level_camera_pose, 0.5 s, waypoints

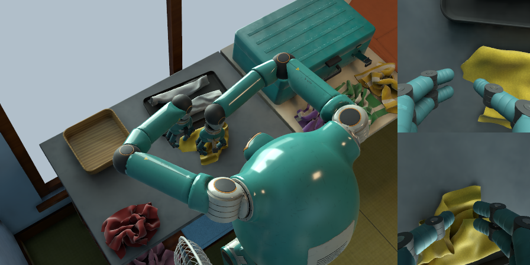R 77 1604 912, -3 100 -1, -99 -3 -16, 22, tips 0 -20 146, 12 19 147, -12 19 147. L -35 1620 960, -3 100 -1, 86 3 52, 23, tips 0 20 146, 12 -20 147, -12 -20 147. Base. Camera 2466, 2 85 52, 100 -2 0
R519901478497600499401497484022t500500500i500500500m500500500 L491905490497600499586503552023t500500500i500500500m500500500 B500500500

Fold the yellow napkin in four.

R520901478497600499401497485022 L493906491497600498567503574023
